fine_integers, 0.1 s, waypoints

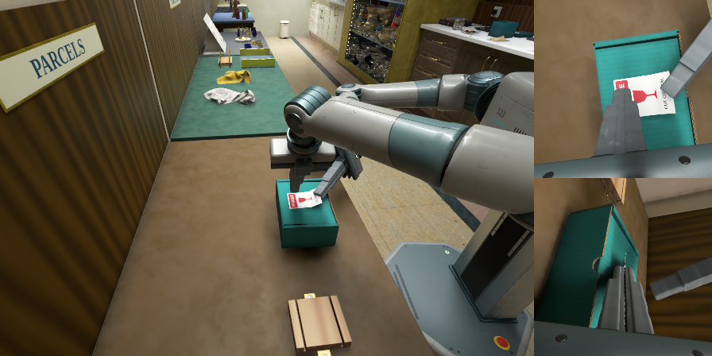R 627 111 872, 59 74 -32, 44 4 90, 0. L 696 127 906, 3 -37 -93, -100 -9 0, 0. Base. Camera 744 672 1338, 3 -80 -60, -100 -4 0
62709,11059,87224,11450,21113,16949,0,69645,12667,90601,21069,-19230,4101,0,0,0,0

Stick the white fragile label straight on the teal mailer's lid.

62650,11068,87232,11433,21142,16956,0,69656,11798,88074,21377,-18963,4198,0,-3,16,-2
